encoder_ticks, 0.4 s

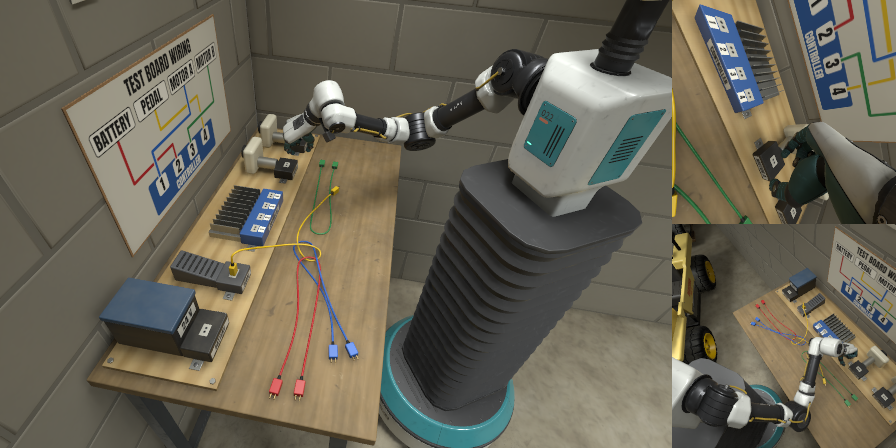R joints 14 39 102 13 -91 4, 444 -506 148, -23 -37 -90, 97 -20 -17, 20, tips 15 22 124, 15 72 125, 6 43 74, -10 40 66, -21 39 59. Torso joints 427. Base. Camera 733 465 782, -30 -67 -68, -93 36 6
2208,2486,3207,2198,1016,2090,20,15,22,124,15,72,125,6,43,74,-10,40,66,-21,39,59,427,0,0,2048

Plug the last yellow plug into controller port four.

2197,2277,3134,1784,984,2214,20,15,22,124,15,71,125,6,43,73,-10,40,66,-21,39,59,427,0,0,2048
